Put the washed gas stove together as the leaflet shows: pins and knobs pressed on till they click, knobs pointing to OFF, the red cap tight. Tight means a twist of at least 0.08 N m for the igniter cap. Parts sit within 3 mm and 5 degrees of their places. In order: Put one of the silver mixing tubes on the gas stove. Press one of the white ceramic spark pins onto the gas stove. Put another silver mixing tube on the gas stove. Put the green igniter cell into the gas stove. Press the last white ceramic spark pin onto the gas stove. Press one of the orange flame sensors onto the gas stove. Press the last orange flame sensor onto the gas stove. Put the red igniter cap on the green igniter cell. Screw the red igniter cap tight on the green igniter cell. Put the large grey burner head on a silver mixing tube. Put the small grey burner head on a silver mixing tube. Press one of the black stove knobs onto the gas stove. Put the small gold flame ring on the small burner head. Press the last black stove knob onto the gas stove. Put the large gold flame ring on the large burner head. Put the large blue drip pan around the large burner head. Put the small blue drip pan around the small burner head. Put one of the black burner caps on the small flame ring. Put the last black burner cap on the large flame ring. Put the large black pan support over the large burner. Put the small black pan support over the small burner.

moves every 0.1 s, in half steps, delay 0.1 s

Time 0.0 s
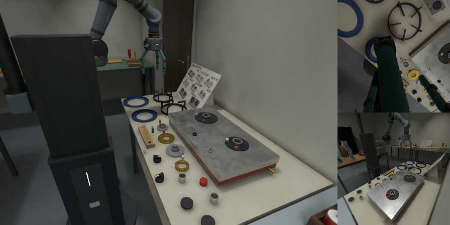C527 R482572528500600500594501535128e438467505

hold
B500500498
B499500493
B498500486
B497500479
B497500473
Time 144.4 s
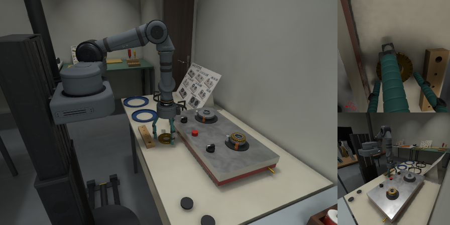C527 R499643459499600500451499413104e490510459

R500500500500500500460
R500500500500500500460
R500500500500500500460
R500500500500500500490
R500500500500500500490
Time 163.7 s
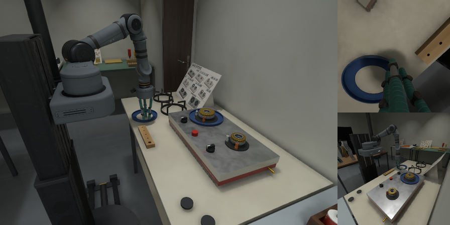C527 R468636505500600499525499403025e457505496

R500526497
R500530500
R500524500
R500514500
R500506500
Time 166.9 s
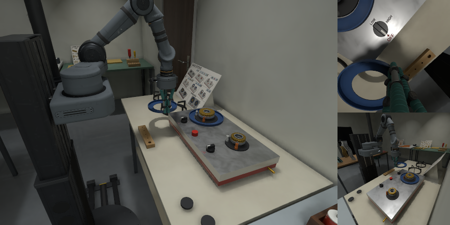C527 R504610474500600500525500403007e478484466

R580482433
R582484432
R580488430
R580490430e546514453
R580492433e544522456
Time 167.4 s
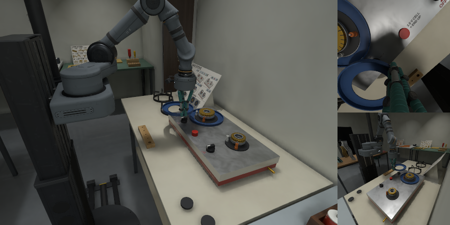C527 R523606457499600500525500403007e488485456

R580494433e546524456
R580496430e552522453
R581498429
R580498430
R582498432
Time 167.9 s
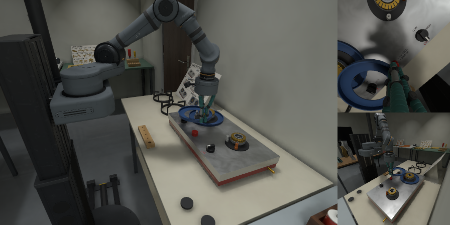C527 R547605436499600500525500403007e505492440

R580498433
R582500432
R582500432
R580500430
R579500432
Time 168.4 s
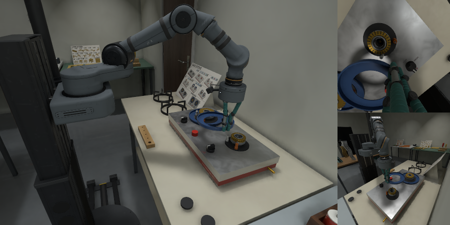C527 R566605420499600499525500403007e518500429

R579504432
R570520443
R558536453
R534540474
R513534493
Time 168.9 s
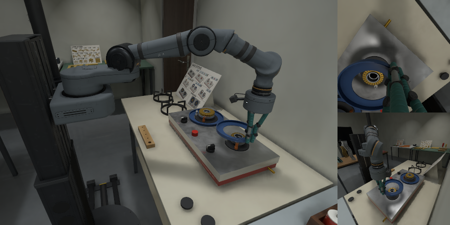C527 R586610402499600499525500403007e532519412

R501520504
hold
R500500500
hold
hold
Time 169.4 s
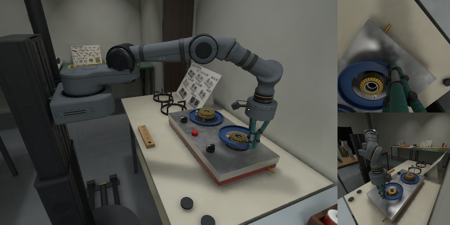C527 R587614402500600500525500403007e532521413

hold
R501502501501500501500
R503504503503500503500
R503504500
R501504499503500500500
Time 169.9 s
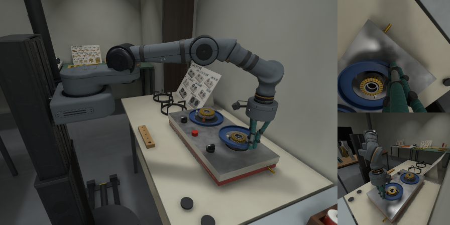C527 R587614402499600500525500403007e533522412

R500510503
R499516501
R500520500
R501520499
R500518500
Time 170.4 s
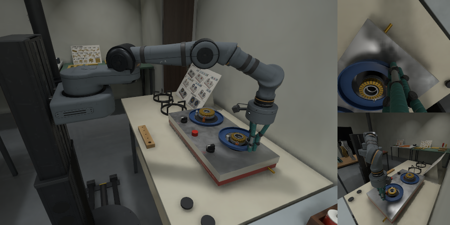C527 R587618402499600501525501403007e533526411

R500518500
R500518500
R500518500
R500512500
R500506500
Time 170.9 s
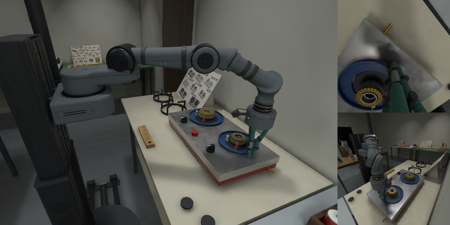C527 R587623402499600501525501403007e534529411

hold
R499500501
hold
hold
R500500500499500501510
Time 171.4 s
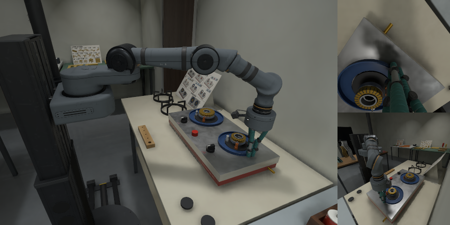C527 R587624402499600501525502403007e534529411

hold
hold
hold
hold
hold
R500484500
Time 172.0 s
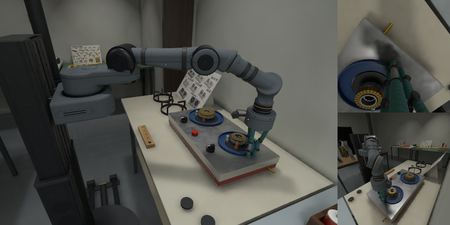C527 R587624402499600501525501403018e534530411

R497466497501500499540
R489448486501500499540
R473444471500500500540e480444494
R453464448500500500535
R439494431
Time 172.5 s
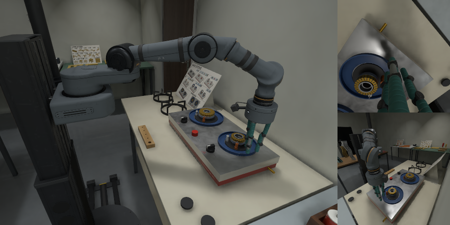C527 R582613396500600501525501403041e529517410

R432512421
R432518421500502503500
R432520421
R432520424499504501500
R432520421
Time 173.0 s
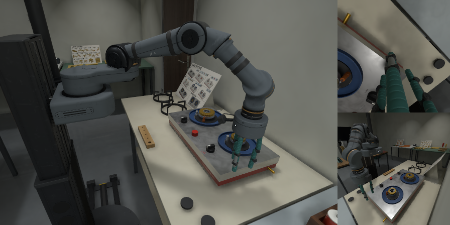C527 R563617375500600502524502403059e520510398

R430524423499502501500
R434530424499504501500
R436534426497504500500
R437542427e470524454
R439546431499502501500
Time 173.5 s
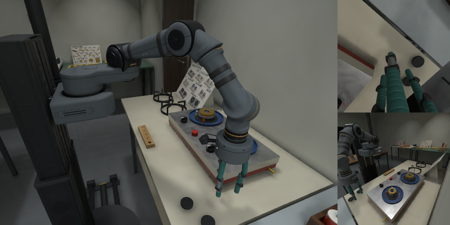C527 R545626355500600501521501402059e512513384

R444544437499504501500
R450540442
R463530458
R477520472497502500500
R489510486
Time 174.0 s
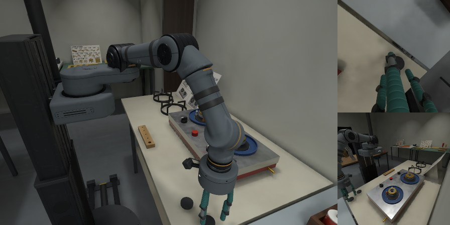C527 R534635342500600501519501402059e507519374

hold
hold
hold
R500510500
R501520501501500501500
R501526501
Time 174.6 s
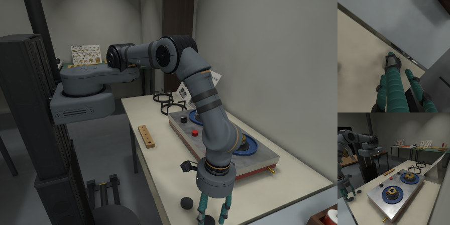C527 R533637342500600500519500402059e508521373

R500522500
R499514499
hold
R500502500
R500502500500500500460
